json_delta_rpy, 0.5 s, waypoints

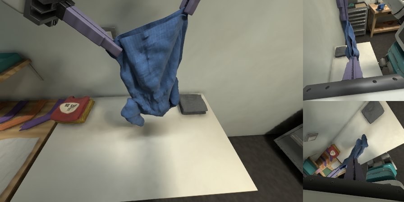R 466 -60 538, 1 38 -93, -66 -69 -29, 3. L 434 107 457, 9 -72 -69, -99 -12 0, 3. Base. Head 3 46. Camera 151 4 566, 70 3 -72, 5 -100 0

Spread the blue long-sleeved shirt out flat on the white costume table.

{"right": {"position": {"x": -4.5, "y": -1.0, "z": 1.1}, "rotation": {"roll": 2.7, "pitch": 10.3, "yaw": -15.0}, "grip": 0.05}, "left": {"position": {"x": -1.4, "y": 18.6, "z": 34.7}, "rotation": {"roll": 5.7, "pitch": 0.9, "yaw": 0.0}, "grip": 0.00}}
